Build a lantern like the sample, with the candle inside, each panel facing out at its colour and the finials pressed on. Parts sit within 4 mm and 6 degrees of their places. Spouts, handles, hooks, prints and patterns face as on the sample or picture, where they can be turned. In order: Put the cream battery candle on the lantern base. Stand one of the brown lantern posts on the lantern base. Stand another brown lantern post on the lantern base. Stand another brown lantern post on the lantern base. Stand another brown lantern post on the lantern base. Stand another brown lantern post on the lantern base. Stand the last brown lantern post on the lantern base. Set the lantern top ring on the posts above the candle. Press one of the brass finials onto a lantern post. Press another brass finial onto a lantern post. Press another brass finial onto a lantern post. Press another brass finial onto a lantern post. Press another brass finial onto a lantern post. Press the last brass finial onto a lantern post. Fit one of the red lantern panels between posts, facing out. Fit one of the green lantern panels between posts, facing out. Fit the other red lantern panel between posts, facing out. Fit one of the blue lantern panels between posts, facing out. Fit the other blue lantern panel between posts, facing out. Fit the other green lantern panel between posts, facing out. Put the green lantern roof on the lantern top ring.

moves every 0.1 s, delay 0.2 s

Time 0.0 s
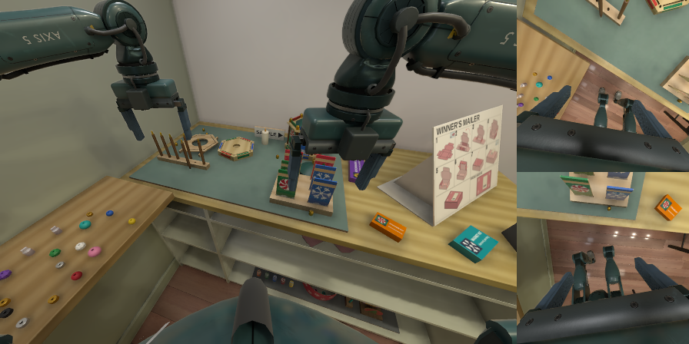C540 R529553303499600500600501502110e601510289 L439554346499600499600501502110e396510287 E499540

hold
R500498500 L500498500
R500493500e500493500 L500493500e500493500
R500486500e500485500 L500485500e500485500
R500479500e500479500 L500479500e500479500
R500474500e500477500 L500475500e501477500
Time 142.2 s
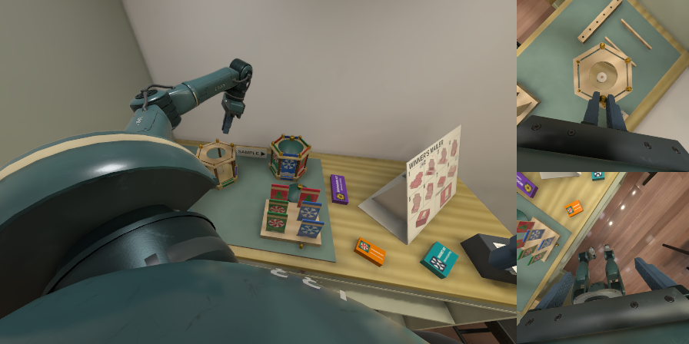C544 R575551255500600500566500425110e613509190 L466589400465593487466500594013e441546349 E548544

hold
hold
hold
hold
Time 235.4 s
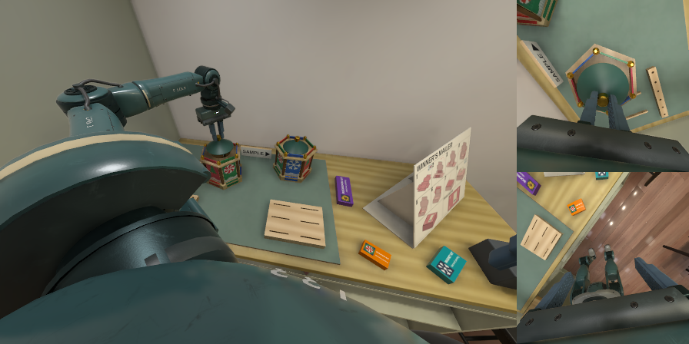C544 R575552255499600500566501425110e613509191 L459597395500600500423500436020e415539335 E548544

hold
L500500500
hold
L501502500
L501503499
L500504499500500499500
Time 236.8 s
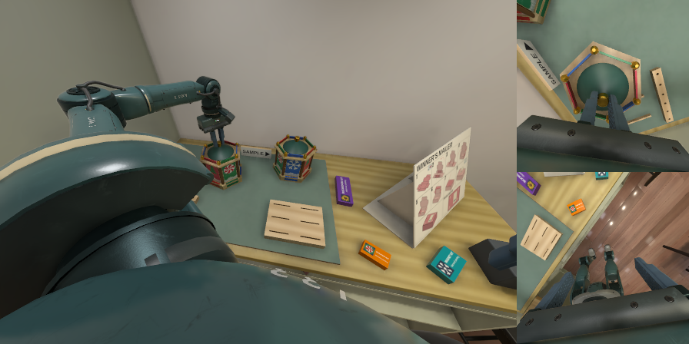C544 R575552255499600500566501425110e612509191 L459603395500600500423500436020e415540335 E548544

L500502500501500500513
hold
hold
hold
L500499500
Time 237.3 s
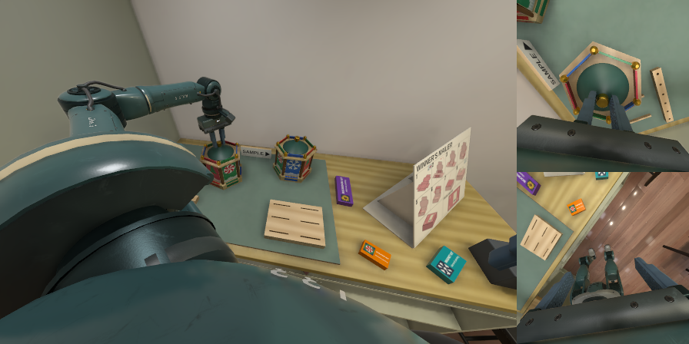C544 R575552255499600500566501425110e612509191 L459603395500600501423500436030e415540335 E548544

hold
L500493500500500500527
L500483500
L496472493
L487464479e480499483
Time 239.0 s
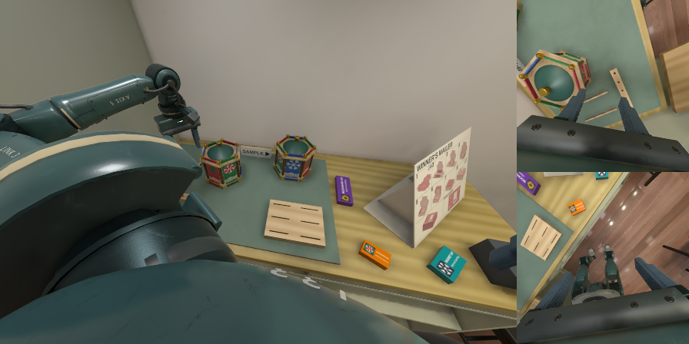C544 R575552255499600500566501425110e613509191 L441588365500600501423501436060e394540307 E548544

hold
hold
hold
hold
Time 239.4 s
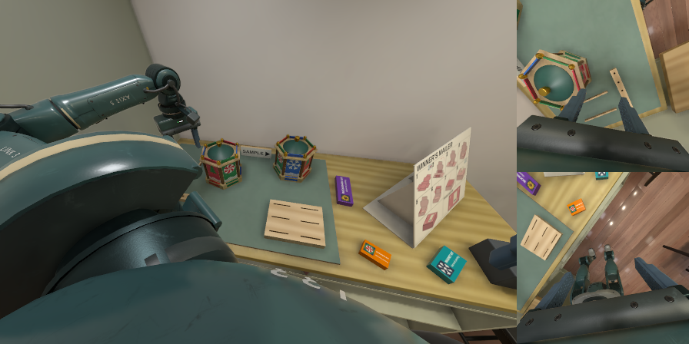C544 R575552255499600500566501425110e613509191 L441588365500600501423501436060e394540307 E548544

hold
hold
hold
hold
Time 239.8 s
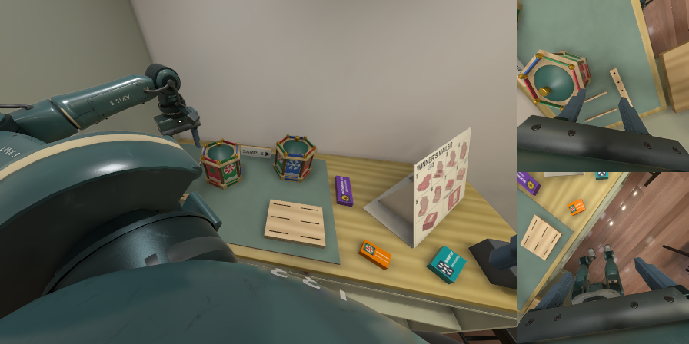C544 R575552255499600500566501425110e613509191 L441588365500600501423501436060e394540307 E548544

done
